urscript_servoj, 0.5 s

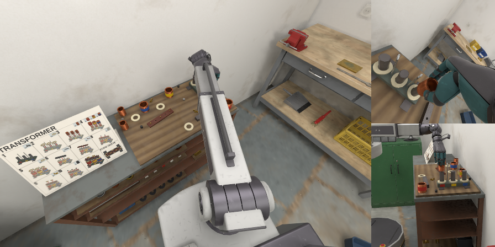R joints 13 91 148 -32 -72 62, 715 -237 182, 0 0 -100, 35 -94 0, 35, tips 16 20 122, 21 69 123, 4 71 124, -12 62 120, -28 63 108. Torso joints 689. Base. Camera 22 148 837, 54 -18 -82, -32 -95 0
servoj([0.2215, 1.5933, 0.148, -0.5580, -1.2540, 1.0764])
rq_move(160)
set_thumb([0.016, 0.020, 0.122])
set_index([0.021, 0.069, 0.123])
set_middle([0.004, 0.071, 0.124])
set_ring([-0.012, 0.062, 0.120])
set_little([-0.028, 0.063, 0.108])
set_torso([0.689])
set_base([0.000, 0.000, 0.0000])

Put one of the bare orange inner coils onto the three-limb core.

servoj([0.2272, 1.5804, 0.149, -0.5585, -1.2403, 1.0783])
rq_move(200)
set_thumb([0.016, 0.027, 0.121])
set_index([0.021, 0.062, 0.122])
set_middle([0.004, 0.064, 0.122])
set_ring([-0.012, 0.061, 0.119])
set_base([0.000, 0.000, 0.0003])
